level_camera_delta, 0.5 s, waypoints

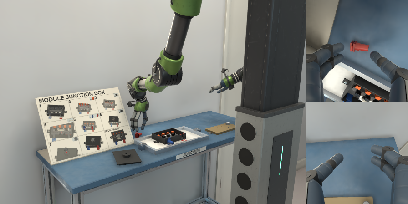R 370 374 1809, -52 58 63, 78 0 63, 50, tips 0 -34 145, 12 33 147, -12 33 147. L -72 525 1563, -11 98 -17, 52 21 83, 47, tips 0 33 146, 12 -31 147, -12 -32 147. Base. Camera 1434, 0 24 97, 100 0 0

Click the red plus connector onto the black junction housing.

R500500500500500500501t500500500i500500500m500500500 L499517500500500500501t500500500i500500500m500500500 B500500500
